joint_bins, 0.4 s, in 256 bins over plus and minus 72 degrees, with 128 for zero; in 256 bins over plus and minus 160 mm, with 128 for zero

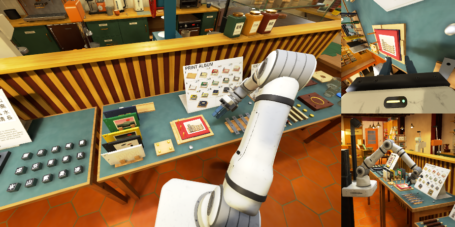R joints 15 43 94 27 81 123, 534 -22 76, -40 57 -72, 32 -65 -69, 36. Torso joints 467. Base. Head 9 49. Camera 1 162 667, 65 10 -75, 16 -99 0

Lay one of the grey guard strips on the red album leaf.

129 106 152 94 75 147 84 128 128 128 128 128 128
